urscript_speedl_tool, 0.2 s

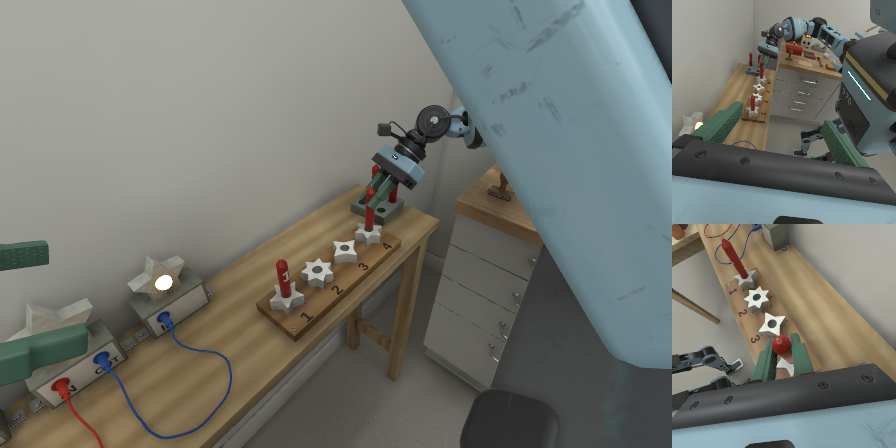R 69 435 630, -63 69 -35, -48 0 88, 20. L -220 196 167, 66 40 64, 70 -1 -71, 110. Base. Camera 566, -1 62 78, 100 1 0

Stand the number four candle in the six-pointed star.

speedl(in_tool([-0.025, -0.002, 0.024, -0.07, 0.01, -0.01]), a=5) # right
rq_move(222) # right
speedl(in_tool([0.000, 0.000, 0.000, 0.00, 0.00, 0.00]), a=5) # left
rq_move(0) # left
set_base([0.000, 0.000, 0.00])
